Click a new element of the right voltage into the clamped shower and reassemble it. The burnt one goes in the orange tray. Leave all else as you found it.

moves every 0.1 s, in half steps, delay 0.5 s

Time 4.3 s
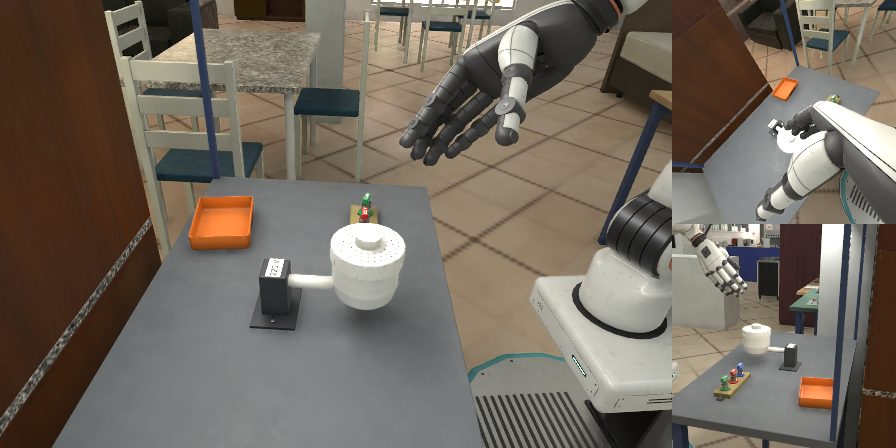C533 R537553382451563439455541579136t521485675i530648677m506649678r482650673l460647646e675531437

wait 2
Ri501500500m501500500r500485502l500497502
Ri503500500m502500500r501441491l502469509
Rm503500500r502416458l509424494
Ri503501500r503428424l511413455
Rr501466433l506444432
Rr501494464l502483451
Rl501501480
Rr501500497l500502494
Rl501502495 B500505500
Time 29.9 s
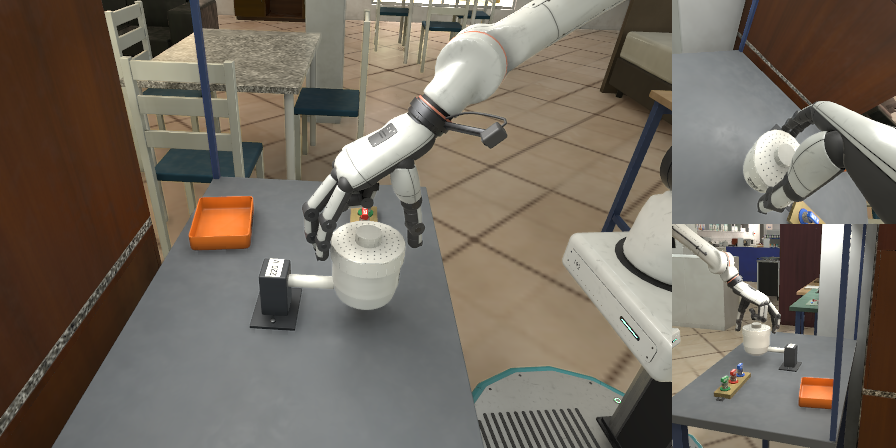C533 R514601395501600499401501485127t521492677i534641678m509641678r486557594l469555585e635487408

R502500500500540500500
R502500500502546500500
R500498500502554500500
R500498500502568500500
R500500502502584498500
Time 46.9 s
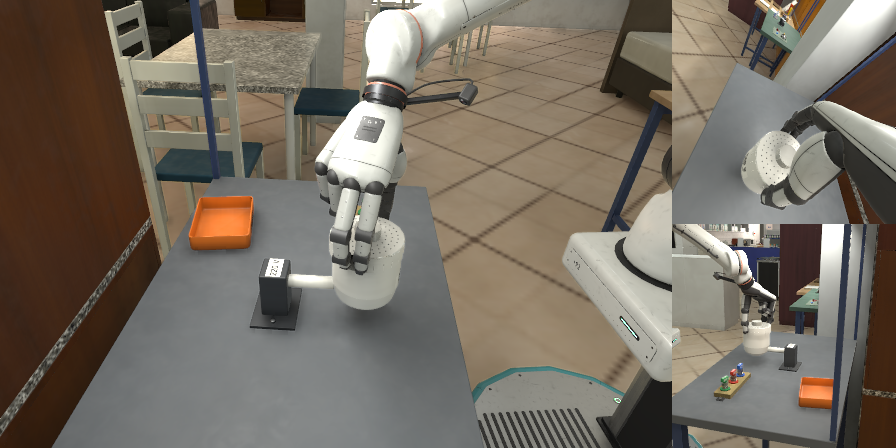C533 R514599394499600500460499408106t521502677i534629678m509630678r486561579l469559572e616492413

R502476500500504500500
R503462492500510500500
R505456484500518500500
R506456467500526502500
R508460453500534502500
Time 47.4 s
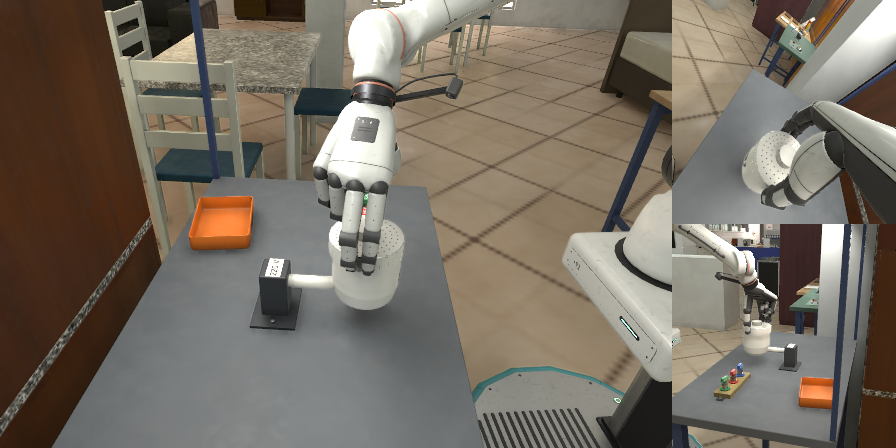C533 R514599394500600500475500403106t521502677i534629678m509630678r486561579l469559572e610494414

R510472447500536500500t502543497m500478497
R510486447500538502500
R510498447498538502500
R510504449498536502500
R508510453500536502500
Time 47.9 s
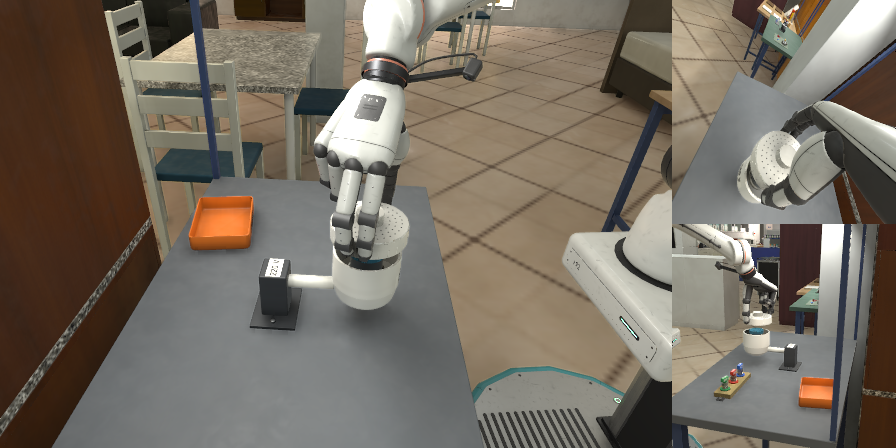C533 R515589389500600500459500409106t520502677i534629678m509630678r486561579l469559572e618491412

R509514459500534502500
R509516463500532502500
R508516469500530502500
R506518471500526502500
R504518476500524502500
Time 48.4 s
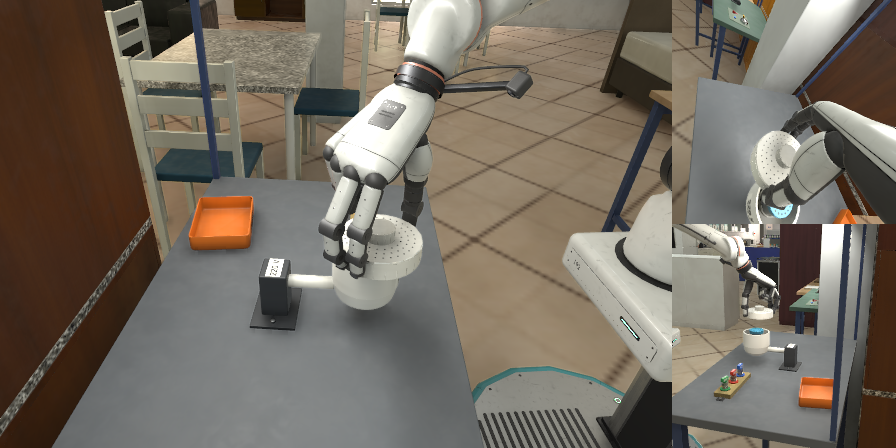C533 R517588375501600500430500429106t521502677i534629678m509630678r486561579l469559572e631488408

R504518478500522502500
R505516482498520502500
R505516484500518502500
R505518486500518500500
R503518486500516500500
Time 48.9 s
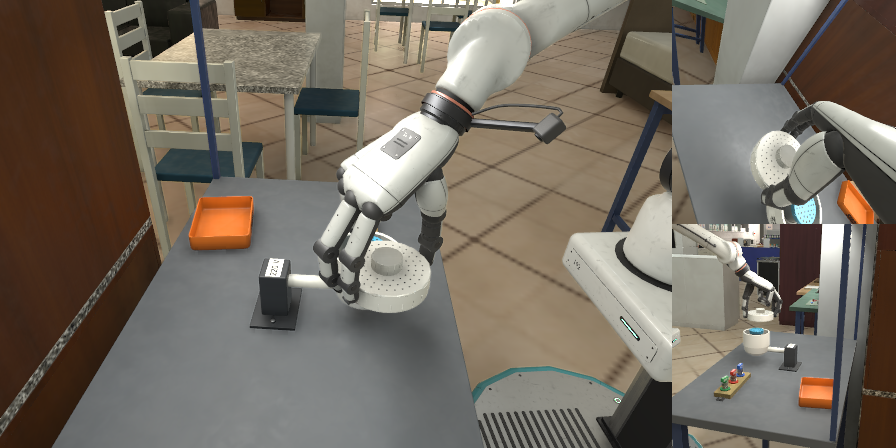C533 R519593366500600500413500452106t521502677i534629678m509630678r486561579l469559572e636487407

R503518488500516500500
R503518488500516500500
R505518488498516500500
R505520490500516500500t503543498
R503522490500516502500
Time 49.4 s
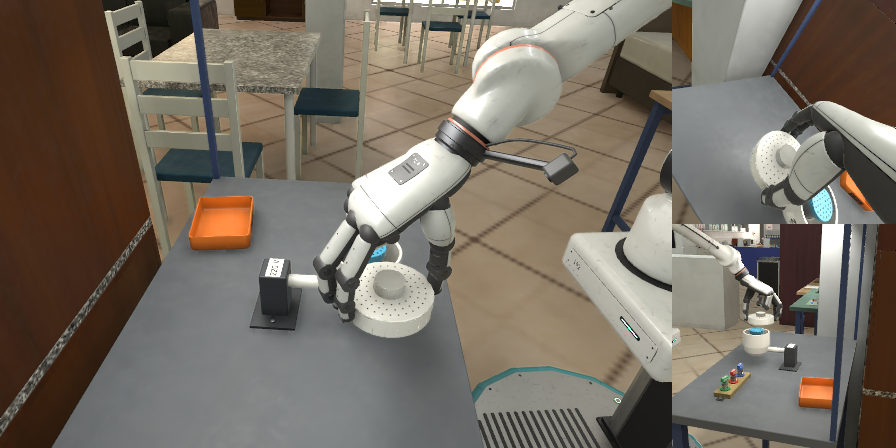C533 R519598362500600500406500467106t521502677i534629678m509630678r486561579l469559572e636487405

R503526488500518502500
R503530488500518500500
R503534488500520500500
R503542488500520500500
R503556488500516502500
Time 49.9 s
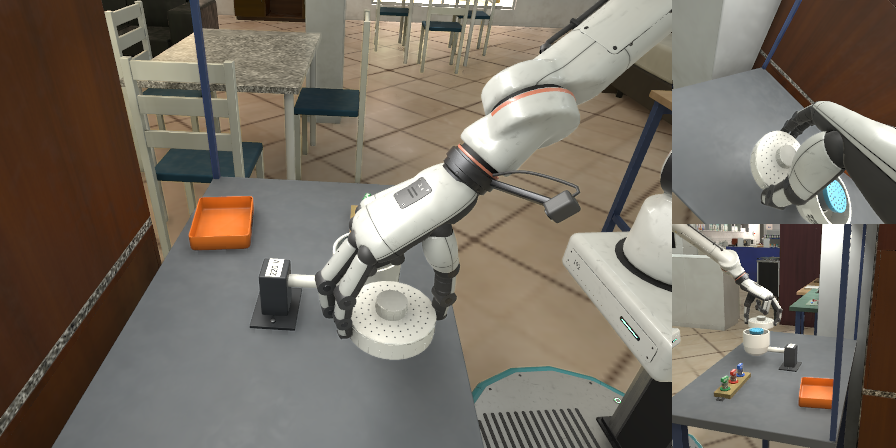C533 R520604358500600500401500483106t521502677i534629678m509630678r486561579l469559572e634487403

R503570488500510502500
R505572490498504500500
R504562496
R502546500
R502534502
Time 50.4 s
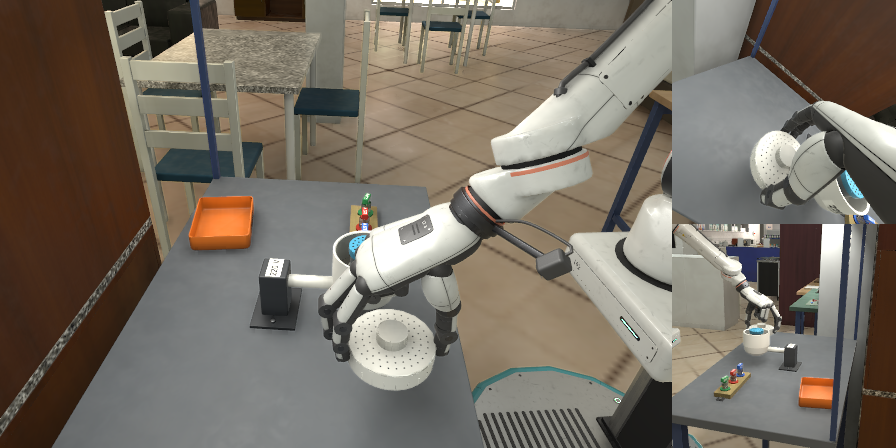C533 R520614354500600500400500501106t521502677i534629678m509630678r486561579l469559572e628489399

R502518502
R502508502
R502502502
hold
hold
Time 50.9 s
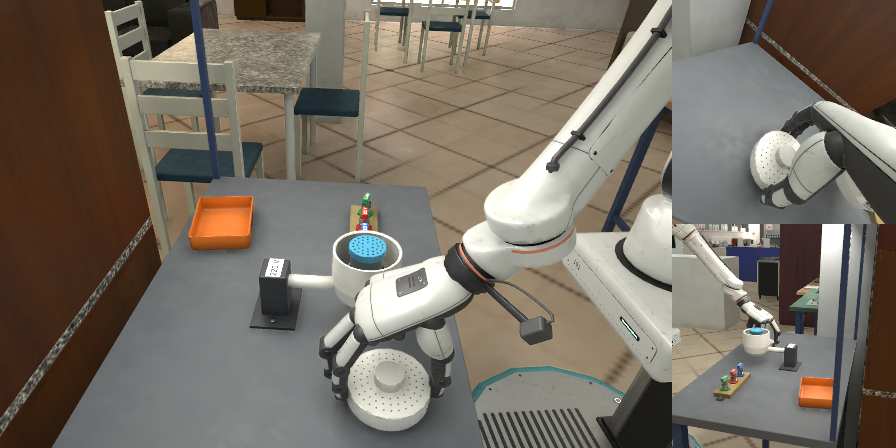C533 R520631352500600500400500504106t521502677i534629678m509630678r486561579l469559572e617493392

hold
hold
hold
R500498504
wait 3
R502496502t500522500i499489500m500489499
Rt499500500i500499500m500499500
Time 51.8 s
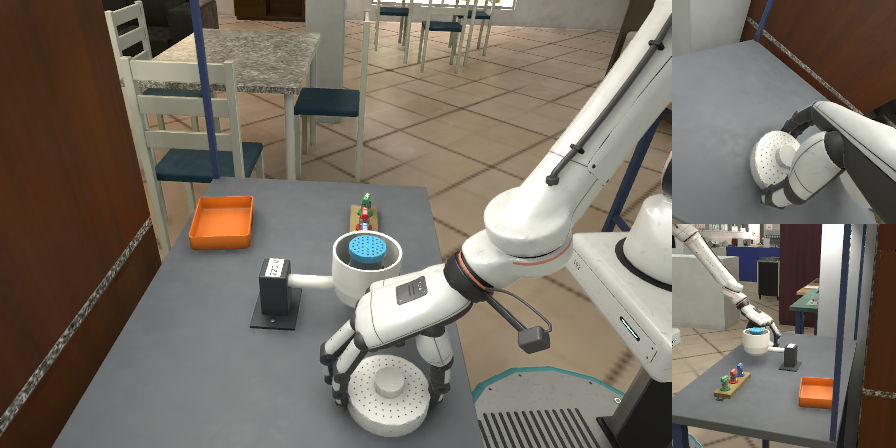C533 R521633352499600500400499504106t521502677i534629678m509630678r486561579l469559572e615494391

R500496502t500499500i500501500m500501500
Rt500499500i500502500m500502500
Rt501499500i500503500m500502500
R502498502t500499500i500503500m500503500
Rt500493500i500508500m500509500r500500504l501498505
R502496502m500508500r500498505l500498504
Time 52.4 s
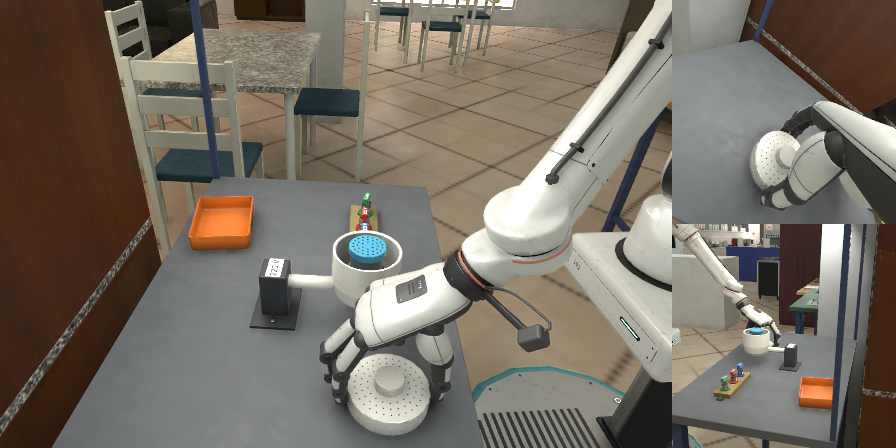C533 R521633353499600500400499504108t521500677i534629678m509630678r486561579l469559572e615494391

R502488502t500497500i500505500m500505500r500497510l501497508
R502478502r500499506l500499505
R500462502t500501500i499501500r500500505
R500448504r500500503l500500502
R499432512r500500503l501500502
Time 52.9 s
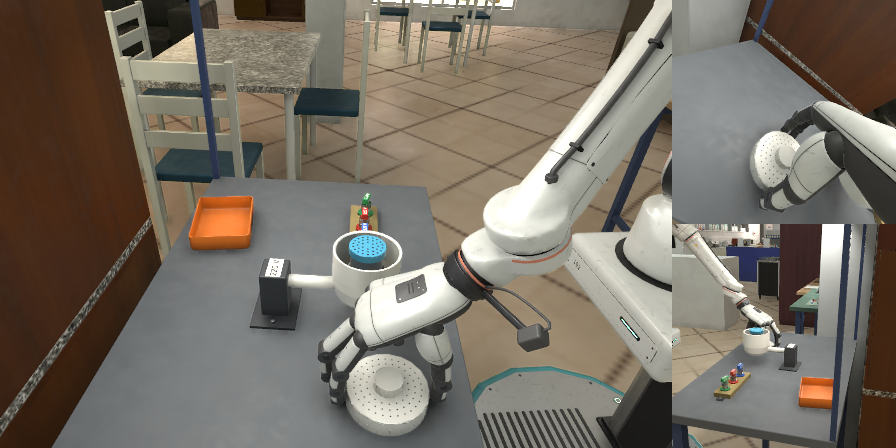C533 R520633353499600500400499504121t521494677i534637678m509638678r486560581l469558574e615494391

R498424520t500502500i500498500m500497500r500499504l501499504
R496418532t500507500i500492500m500492500
R495418544t500511500i500489500m500488500
R493426561t500510500i500489500m500488500
R490434575t500510500i500490500m500488500
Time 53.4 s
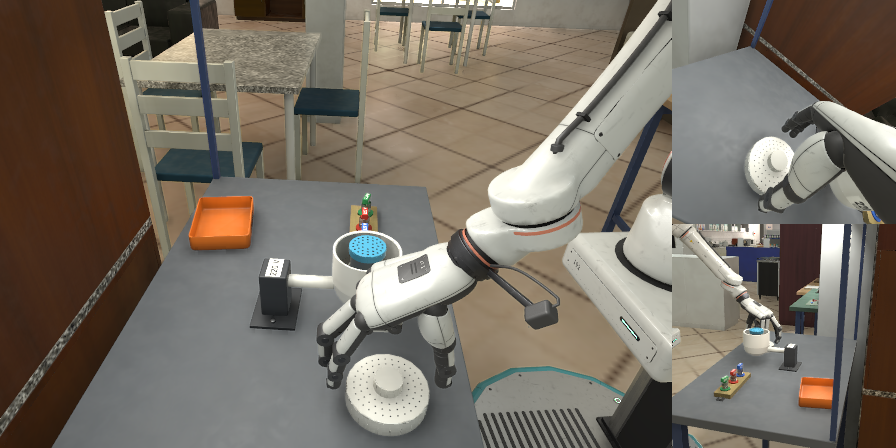C533 R520624353499600500400499504125t521493677i533640678m509640678r486558590l469556581e620492394

R489446587502500498500t500510500i500489500m500488500
R487458593t500510500i500490500m500488500
R487472595t500509500i500489500m500488500
R489484591t500509500i500489500m500489500
R492492577t500509500i500495500m500495500
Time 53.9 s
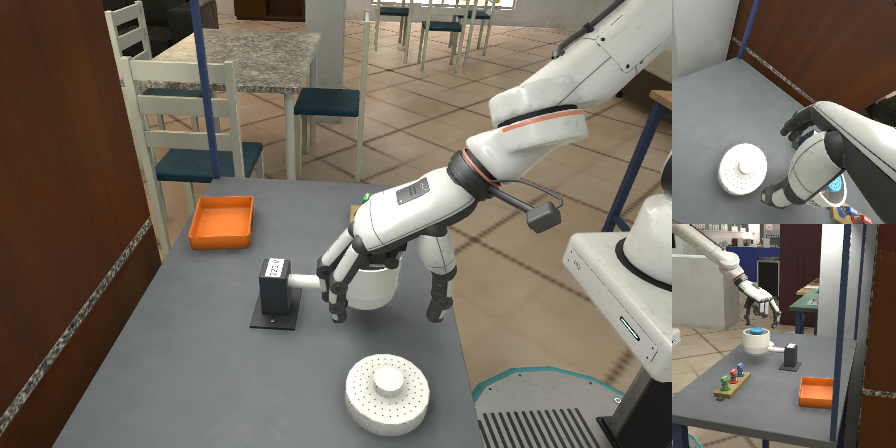C533 R519603365499600499400499504101t522505677i533628678m509627678r486557594l470555584e633488403

R494498559t500509500i500495500m500497500
R497500534t500502499i500496499m500497499
R497502518t501515498i500488499m500490498r500500497l501501497
Rt500500499i500499500m500499500r499500500l501500500
Rt501513498i500495499m500496499r500500498l500500499
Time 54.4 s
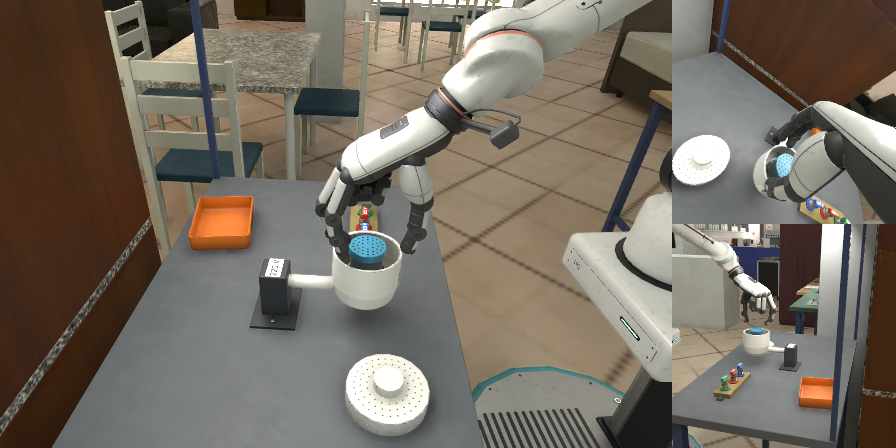C533 R516595386500600499400500503072t521518677i533612678m509610678r486557594l470555584e640487407

Rt499494501i500505500m500506501r500500502l500499502
Rl500500501
Rt499493501m500504501
hold
hold
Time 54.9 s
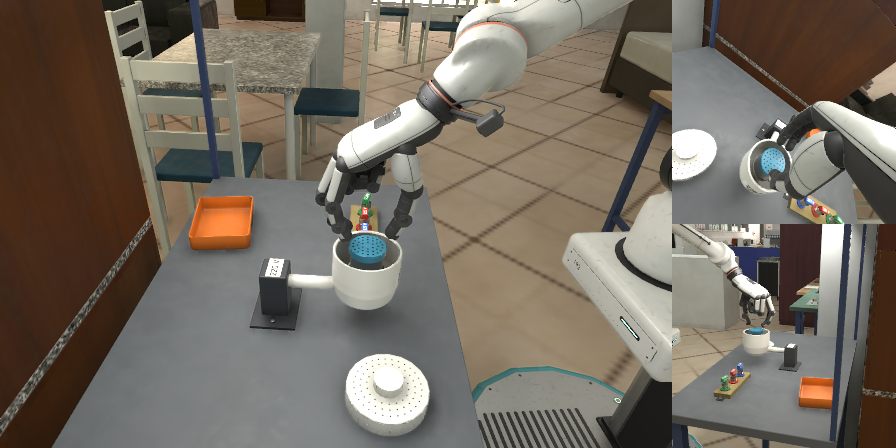C533 R514595395500600500400500504051t522530676i533603678m509603677r486557592l470556583e640487408

R502500500
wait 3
R500508502
R498518502
R498526500
R500526500
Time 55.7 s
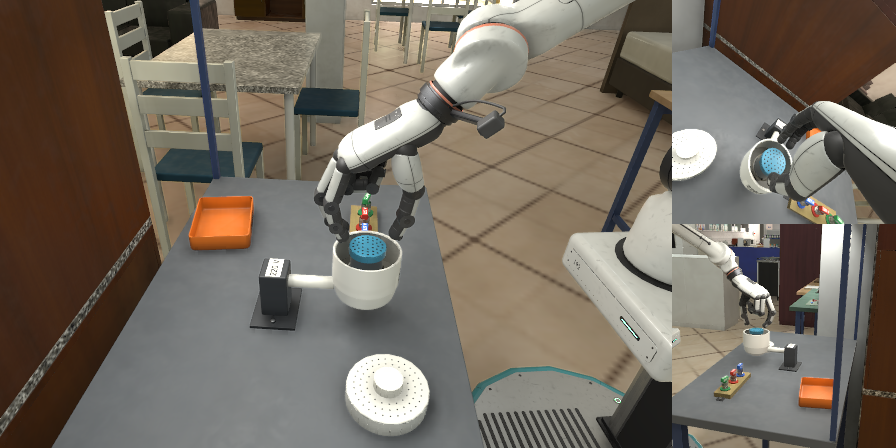C533 R514595395500600500400500504059t521527676i533606678m509607678r486557594l470555584e640487408

R502520500
R502512502
hold
hold
hold
Rt500504500i500498500m500498500
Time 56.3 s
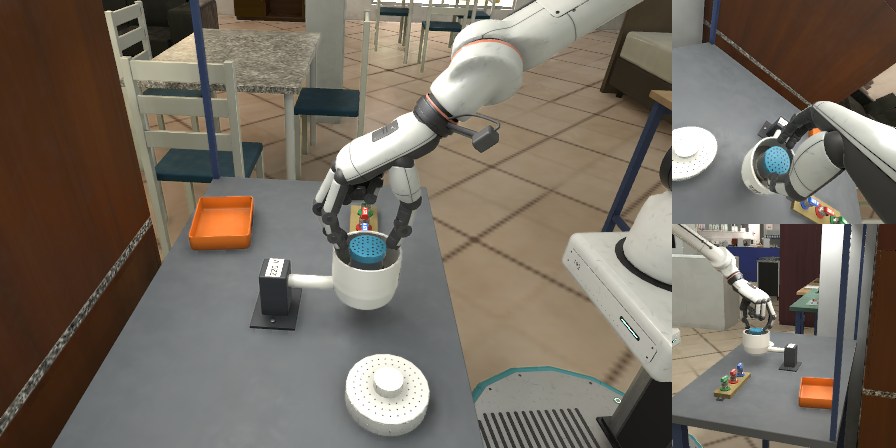C533 R514600395500600500400500503059t521527676i533606678m509607678r486557594l470555584e637487408

Rt500509500i500493500m500492500
Rt500501500i500489500m500489500
Ri500489500m500489500
Rt501504499i500502500m500500499r500500499
Rt501511499i500503500m500502499r500500496l501501497
Rl501501496
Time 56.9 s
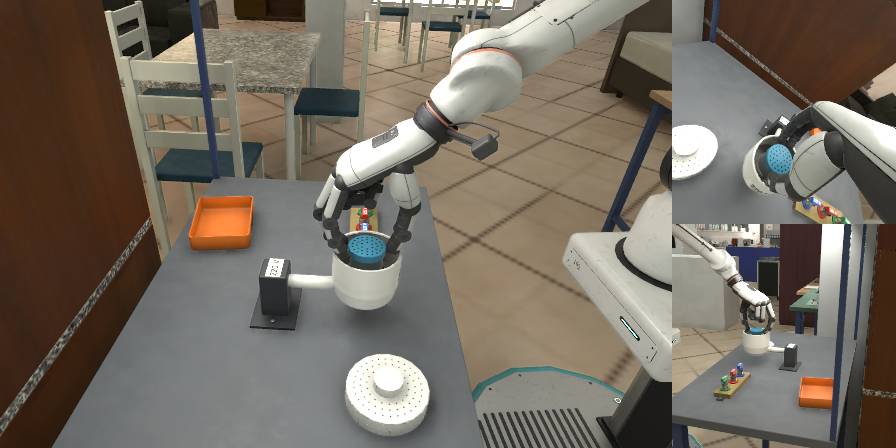C533 R514602395500600500400500503057t521527676i533605678m509605678r486557594l470555584e636487408

Rt500510499i500498499m500498499r500500496
Rt500508499m500496499r500500496l501501496
Rt500507499r500500496
Rr500501496l500501497
Rr500501496l500500497
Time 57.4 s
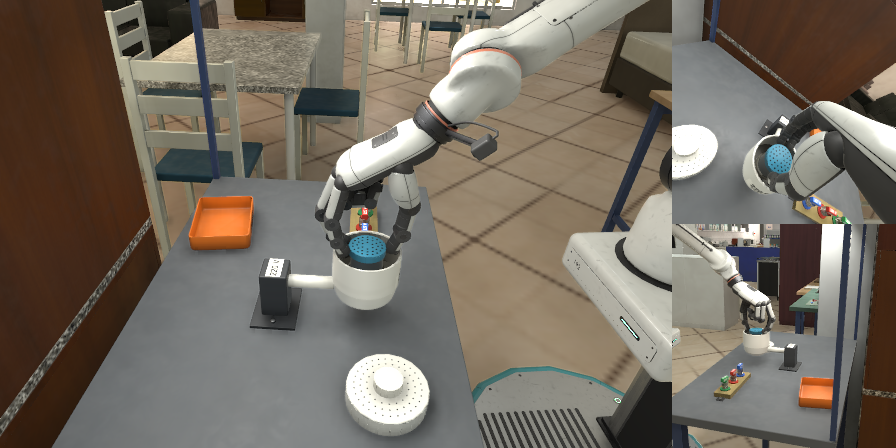C533 R514602395500600500400500504053t521527676i534602678m509601678r486557593l470556584e636487408

R500490500
R502478498r499501497l500501497
R503468486
R506464467
R511474439t501507499r500502499
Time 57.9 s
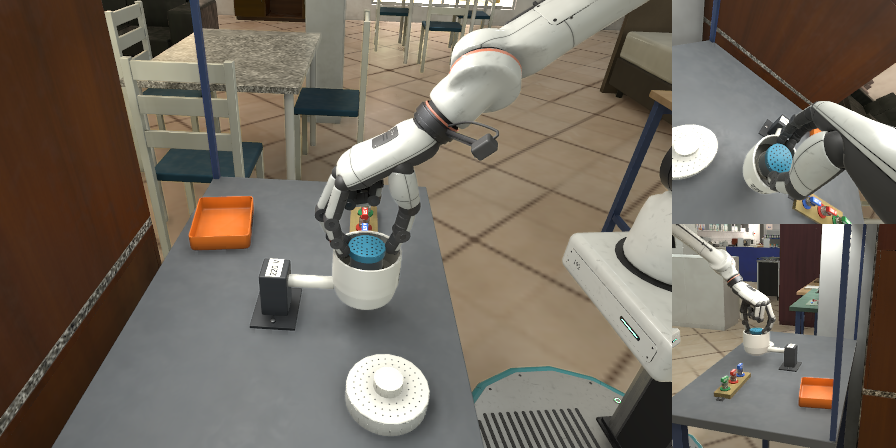C533 R514602395500600500400500504052t521529677i534603678m509602678r486558586l470557577e636487408

R515486413
R516506398
R518524394
R517546402
R515562413
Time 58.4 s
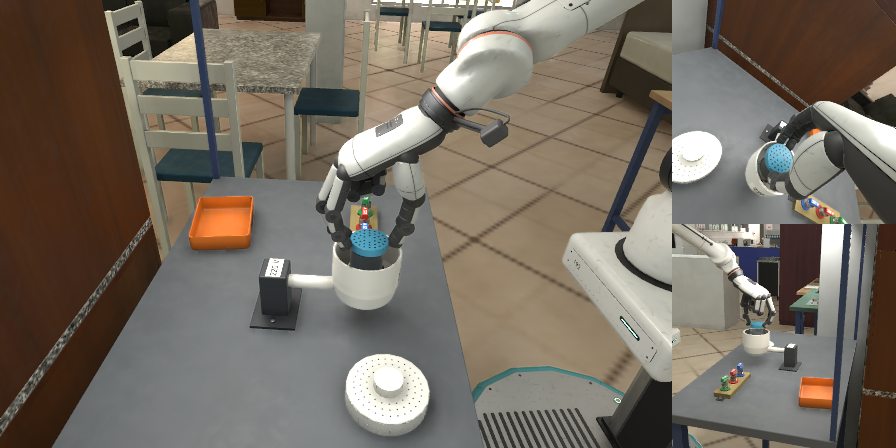C533 R515596390500600500400500504052t521529677i534603678m509602678r486559582l469558574e639487408

R515580431
R512588447
R508582469
R505568488
R504548500496500500500
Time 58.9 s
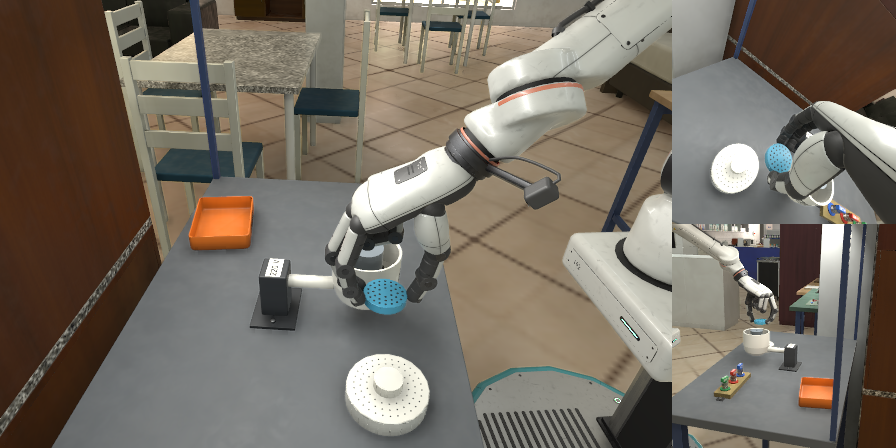C533 R519601363500600501400500504052t522529677i534603678m509602678r486560582l469559574e636487404

R502530502
R500516504
R500510504500500500500
hold
hold
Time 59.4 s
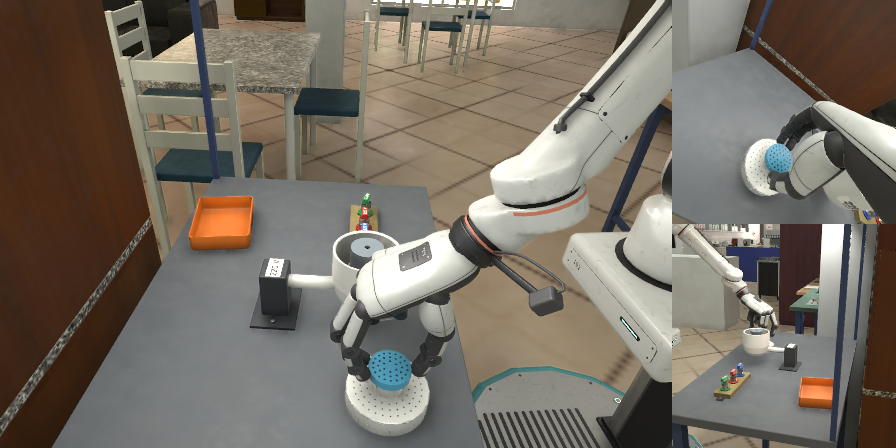C533 R521622353500600501400500504052t522529677i534603678m509602678r486560582l469559574e623491395

R502498502
hold
Rt500505499m500497499
Rt500502500i500499500m500499500
R502500502t500499500i500501500m500501500
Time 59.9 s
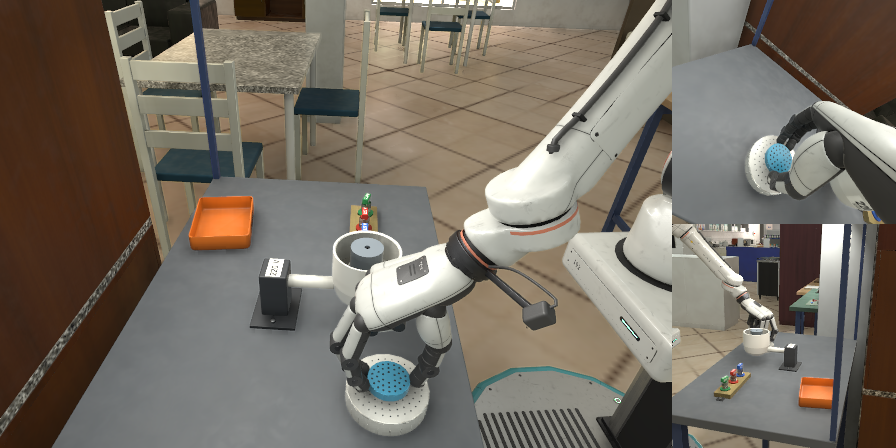C533 R521626353500600500400500503052t522529677i534603678m509602678r486560582l469559574e620492394

Rt500499500i500502500m500502500
Rt500498500i500502500m500502500
R500498502t500498500i500503500m500503500
Rt500496500i500503500m500503500
Rt500497500m500504500r500499503l500499502
R502496502i500502500r500500505l501496504
R502488502r500500506l501498507
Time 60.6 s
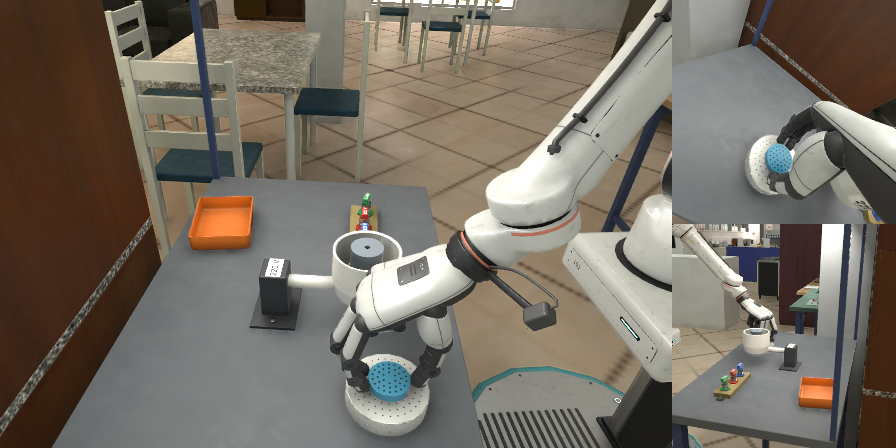C533 R521626353500600500400500504054t522528677i534604678m509603678r486560582l469559574e620492394

R502476502r500500505l501499506
R500456504l500500505
R499438508r500500503
R496422522t500501500r500500503l500500503
R495412540t500503500i500498500m500497500r500498504
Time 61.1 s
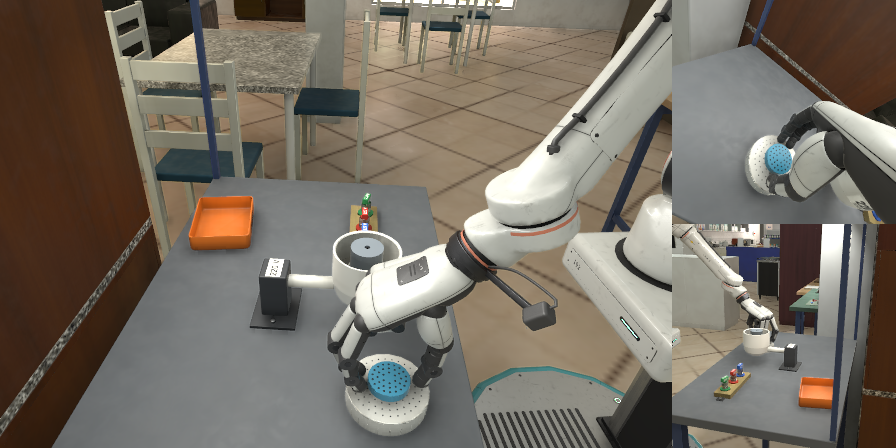C533 R521626353500600500400500503062t521524677i534607678m509608678r486560583l469558575e620492394

R492418559t500505500i500496500m500495500
R490430575t500505500i500496500r500498502
R487448589t500504499i499499500r500499500l501500500
R486460599t501516497i499493499m499493498r500500497l501500497
R486476601t500503499i500499500m500498499r499500500l501500500
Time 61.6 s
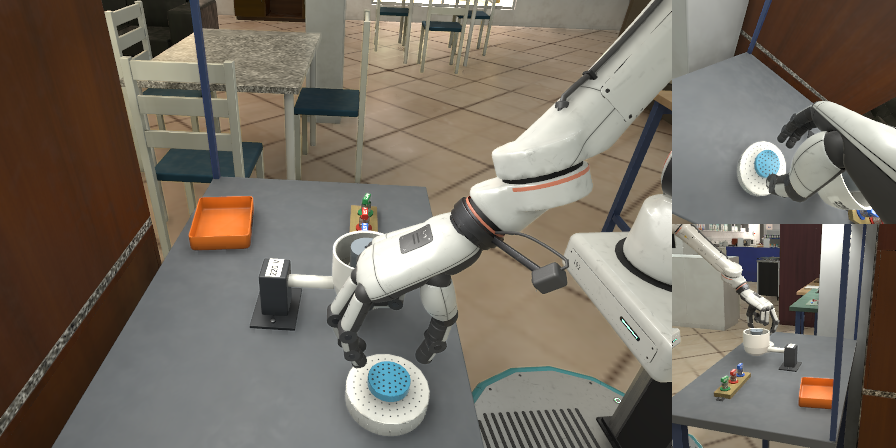C533 R520613355500600500400500504064t521524677i534608678m509609678r486560591l469555583e627489399

R487488597502502500500t500510499i500494500m500494499r500500498l500500498
R490500581t499492502i500502501m500504501r500500502l500500502
R493504561m500503501
R495506537
R497504518
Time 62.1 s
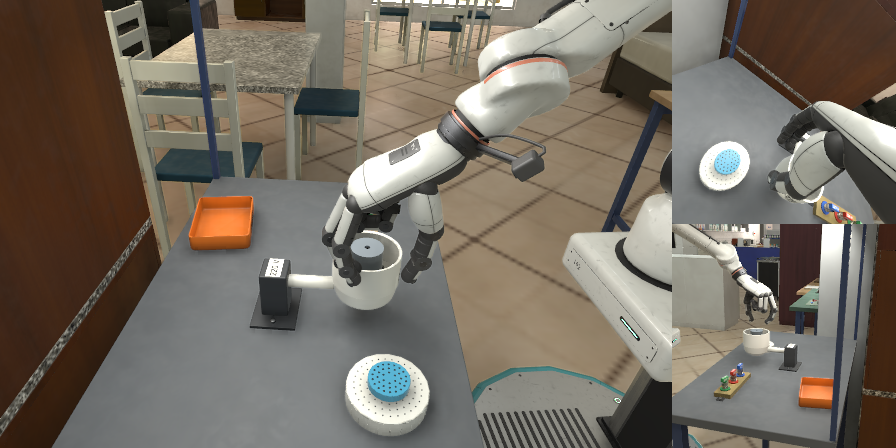C533 R518597373500600499400500503053t522530676i533605678m509604678r486557594l470556585e639487406

R500502506
hold
hold
hold
R500508502
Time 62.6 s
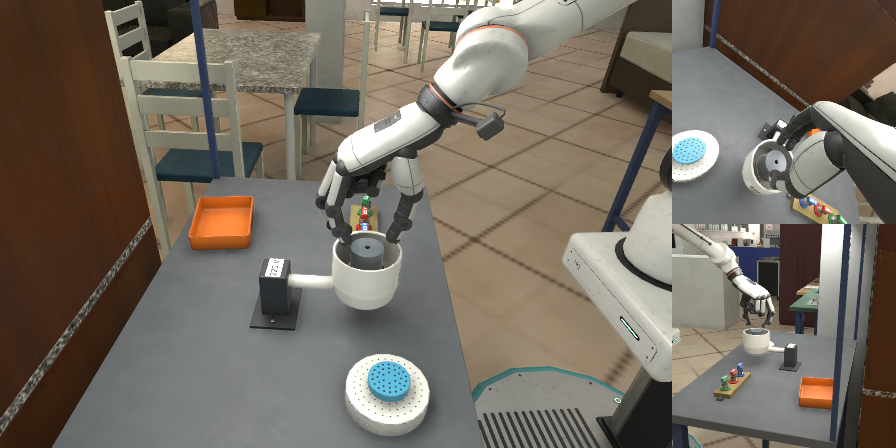C533 R514596394501600499400501504051t521531677i533603678m509603678r486557594l470556585e639487408

R498520502
R500528502
R500526500t500504500i500497500m500498500
R502518500t500506500i500491500m500492500
R502512500t500503500i500499500m500499500
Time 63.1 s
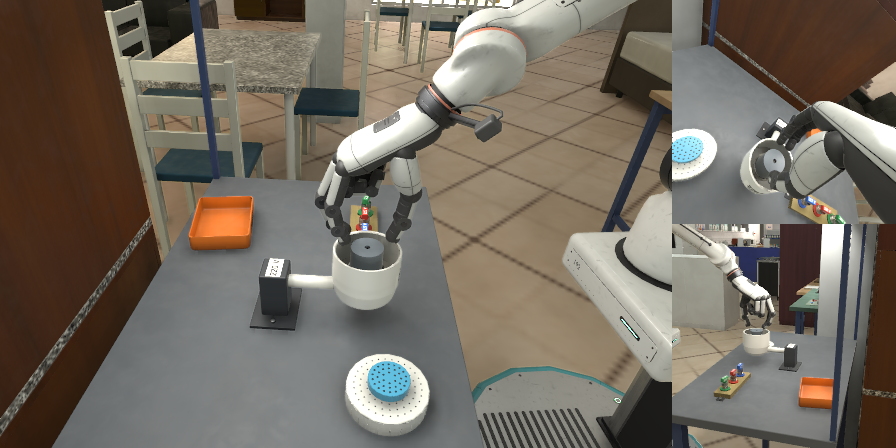C533 R514597395500600500400500504051t521530677i533603678m509603678r486557594l470556585e639487408

R504506502t501510498i500499499m500499499r500500498l501500498
R506504502t502521495i499494498m500496498r500500496l501500496
Rt503531492i499487497m499488496r500500496
Rt503529492i498485497m499487496r500500496l501501496
Rt503529492i498483496m499486495r500500496l501501496
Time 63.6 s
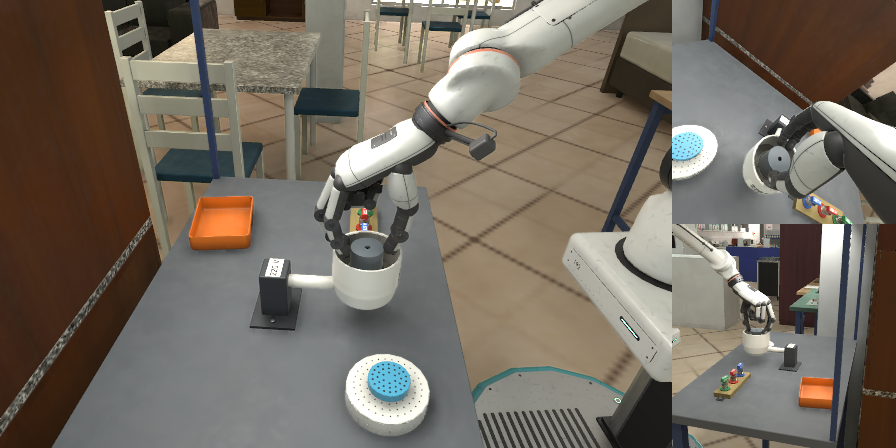C533 R514602395501600500400501504050t521530677i533601678m509602678r486557594l470556585e636487408

Rr500500496
Rm500486496r500501496l500501497
Rr500501496l500501497
hold
Rt504530492r499501496l500501497
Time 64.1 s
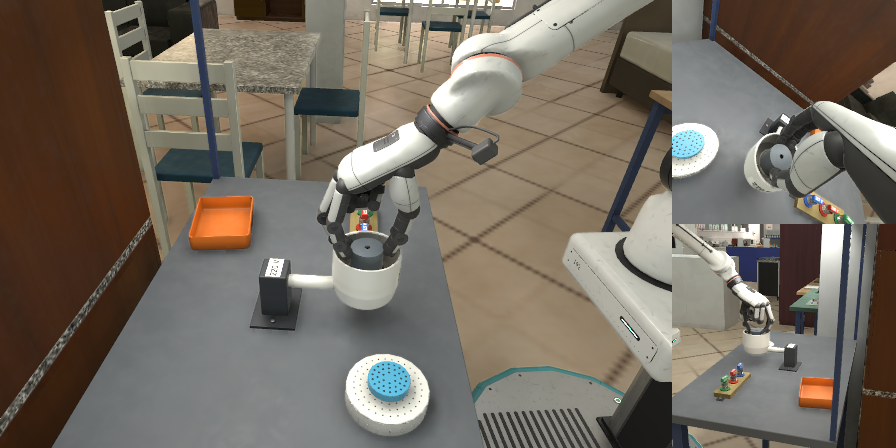C533 R515603395500600500400500504043t520535676i534600678m508600677r486557590l470556581e636487408

hold
R500494502
R500490502r500502498l500501498
R500486500
R500482500
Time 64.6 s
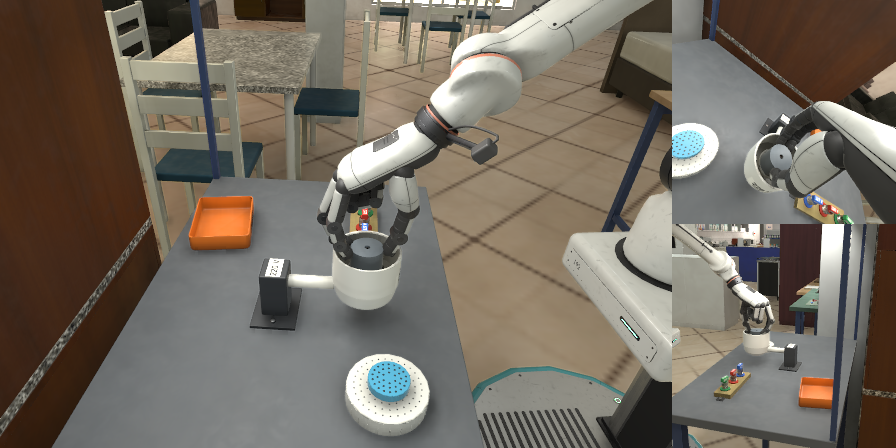C533 R515603395500600500400500504043t520535676i534599678m509599677r486558583l470558575e636487408

R502480500
R502484502
R502492502
hold
hold
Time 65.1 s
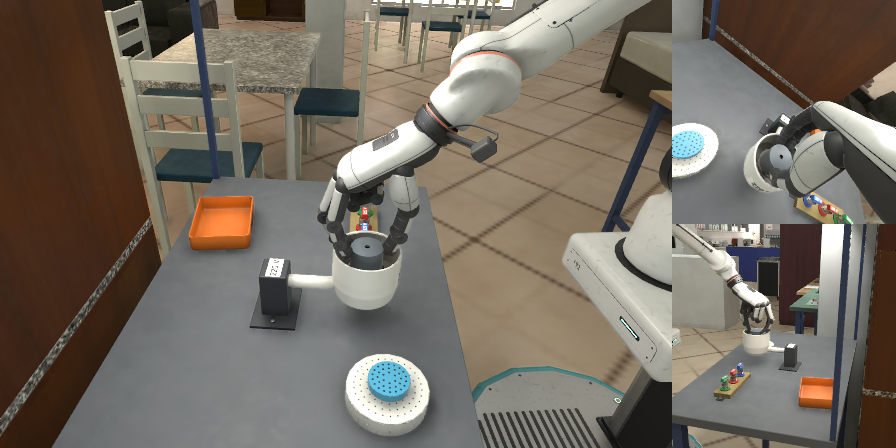C533 R515603395501600500400501504043t521535676i534599678m509599677r486560580l469559572e636487408

hold
R502486500
R500470500
R495450492
R487440481
R464448455
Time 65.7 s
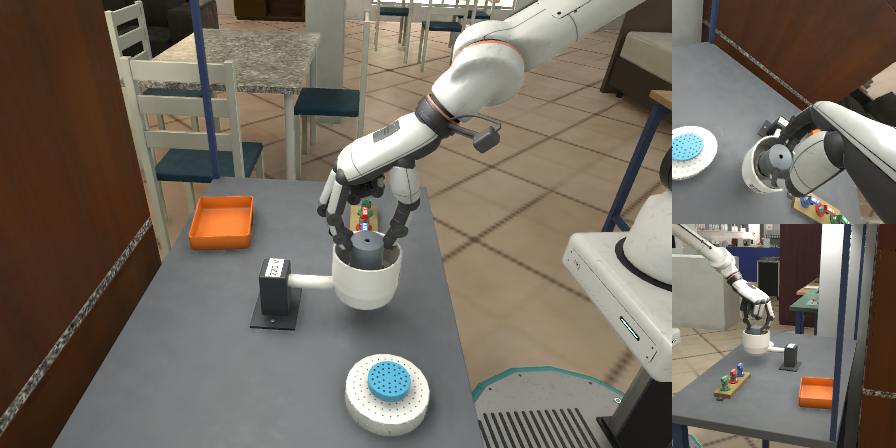C533 R514600395500600500400500504042t521535676i534599678m509598677r486560579l469559572e638487408

R447470430
R436496419
R435514417
R440530422
R444544426
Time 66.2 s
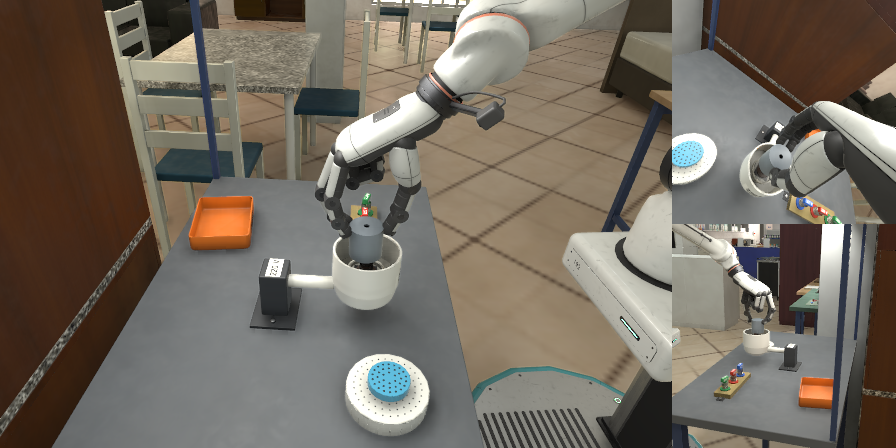C533 R513591393500600500400500504042t521535676i534599678m509598677r486560579l469559572e640487408

R451560434
R458572443
R467584456
R473592466
R484590479
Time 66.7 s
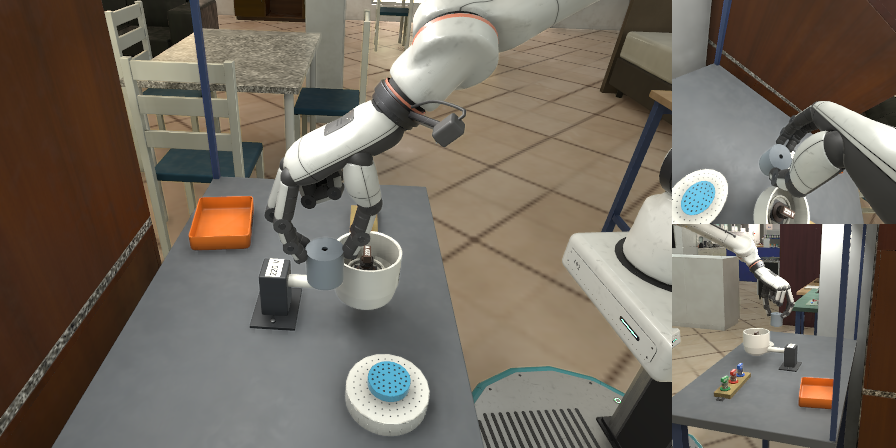C533 R497590372501600501400501504042t521535676i534599678m509598677r486560579l469559572e622490402

R493576490t502529492r499501500
R500556498
R502538502
R502520504
R502512504
